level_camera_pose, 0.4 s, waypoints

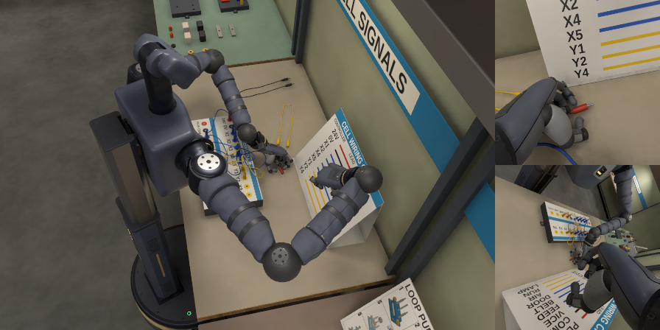R 254 1095 750, 14 96 23, -82 -1 57, 13, tips 18 27 107, 18 67 107, 7 43 74, -10 40 66, -22 39 60. L 143 1389 1046, 16 89 -42, -93 0 -36, 13, tips 17 -27 106, 17 -67 108, 7 -43 74, -10 -40 66, -22 -40 59. Base. Camera 1385, 1 79 61, 100 -1 0
R564774438514596523418499557013t500500500i500500500m500500500r500500500l500500500 L536847511516589458407500464013t500500500i500500500m500500500r500500500l500500500 B500500500

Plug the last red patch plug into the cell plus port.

Ri500501500 L536848511516589458407500464004t500495500i501508500r500500499
